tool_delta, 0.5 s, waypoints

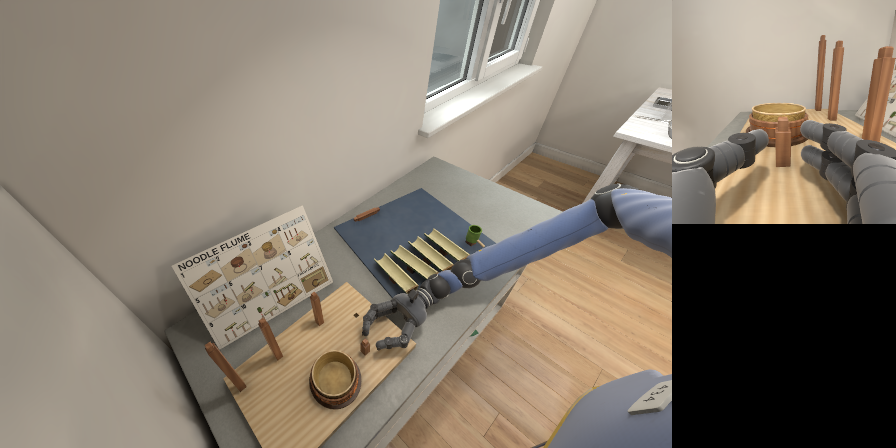R 58 825 393, -81 1 -59, -59 6 81, 35, tips 0 -29 177, 15 28 178, -15 31 179. Base. Camera 1678, -5 69 72, 100 7 0

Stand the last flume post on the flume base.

R561602359497445502499t500500500i500500500m500497500 B500500500
